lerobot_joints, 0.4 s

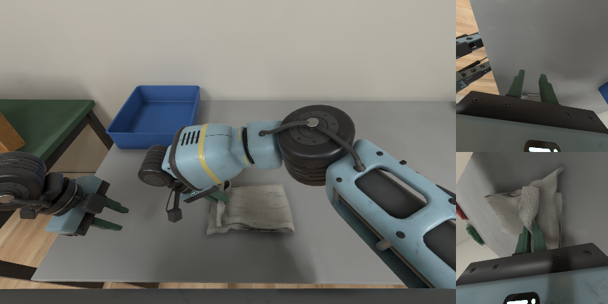R joints 114 -17 -114 70 93 -107 -94, 422 17 47, 0 -64 -77, 0 77 -64, 7. L joints 130 79 -120 135 -90 58 -41, 353 269 84, 6 -35 -94, 100 -5 8, 31. Torso joints 414. Base. Head 0 49. Camera 188 0 518, 66 0 -75, 0 -100 0
{"right_j1.pos": 113.7, "right_j2.pos": -16.6, "right_j3.pos": -114.0, "right_j4.pos": 70.2, "right_j5.pos": 93.4, "right_j6.pos": -107.3, "right_j7.pos": -93.8, "right_grip.pos": 7, "left_j1.pos": 130.4, "left_j2.pos": 78.9, "left_j3.pos": -120.2, "left_j4.pos": 135.2, "left_j5.pos": -90.0, "left_j6.pos": 58.3, "left_j7.pos": -40.7, "left_grip.pos": 28, "t1.pos": 413.7, "forward.pos": 0.0, "left.pos": 0.0, "turn_left.pos": 0.0, "pan.pos": 0.0, "tilt.pos": 48.6}

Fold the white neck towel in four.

{"right_j1.pos": 114.1, "right_j2.pos": -13.2, "right_j3.pos": -112.1, "right_j4.pos": 74.7, "right_j5.pos": 92.6, "right_j6.pos": -103.9, "right_j7.pos": -92.3, "right_grip.pos": 20, "left_j1.pos": 130.4, "left_j2.pos": 78.9, "left_j3.pos": -120.2, "left_j4.pos": 135.2, "left_j5.pos": -90.0, "left_j6.pos": 58.2, "left_j7.pos": -40.7, "left_grip.pos": 28, "t1.pos": 413.7, "forward.pos": 0.0, "left.pos": -0.1, "turn_left.pos": 0.0, "pan.pos": 0.0, "tilt.pos": 48.4}
